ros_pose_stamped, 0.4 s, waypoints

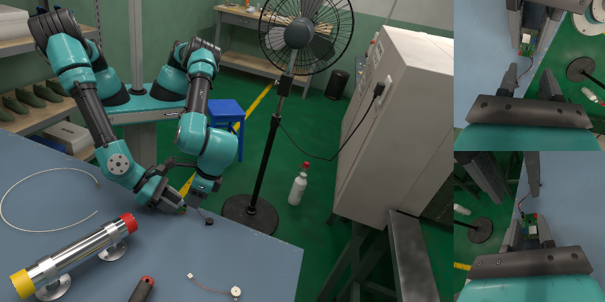R 754 -82 23, 51 70 -50, 81 -59 0, 29. L 780 -30 59, -14 -21 -97, -81 59 -1, 42. Camera 1316 -299 630, -70 45 -55, 46 88 14
right_pose: {position: {x: 0.7538, y: -0.0818, z: 0.0227}, orientation: {x: -0.773, y: -0.390, z: -0.445, w: 0.227}}
right_gripper: {position: 0.0291}
left_pose: {position: {x: 0.7800, y: -0.0297, z: 0.0585}, orientation: {x: 0.448, y: -0.885, z: 0.061, w: 0.110}}
left_gripper: {position: 0.0425}

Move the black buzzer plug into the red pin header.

right_gripper: {position: 0.0000}
left_pose: {position: {x: 0.7716, y: -0.0397, z: 0.0209}, orientation: {x: 0.438, y: -0.890, z: 0.059, w: 0.111}}
left_gripper: {position: 0.0136}
